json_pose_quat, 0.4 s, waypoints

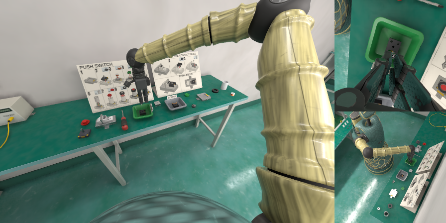R 697 76 110, 0 -1 -100, 97 23 0, 7. Head -6 41. Camera 133 -7 496, 75 -8 -66, -10 -99 0
{"arm": {"position": [0.697, 0.076, 0.110], "rotation": [0.004, 0.621, 0.784, -0.004], "gripper": 0.007}, "head": [-0.105, 0.717]}

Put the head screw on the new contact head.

{"arm": {"position": [0.696, 0.080, 0.081], "rotation": [0.002, 0.638, 0.770, -0.001], "gripper": 0.000}, "head": [-0.102, 0.716]}
